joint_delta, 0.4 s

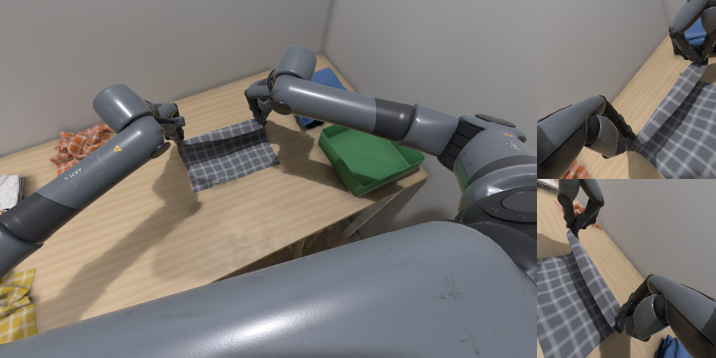R joints 36 50 -51 106 45 -57 27, 586 -122 115, -6 -2 -100, 85 52 -6, 0, tips 17 39 123, 23 47 124, 6 51 124, -13 48 121. L joints 32 47 -50 113 30 -69 52, 565 111 129, -7 -2 -100, -98 21 6, 0, tips 13 -39 124, 24 -49 124, 6 -52 125, -13 -48 121. Torso joints 707. Base. Camera 112 -17 661, 44 -12 -89, -26 -96 0

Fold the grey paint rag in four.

R411520502556371571540501t504524489i499487494m500492497r500500500 L428505468545343531559500t507469486i498516493m500510495r500500500 B500500500
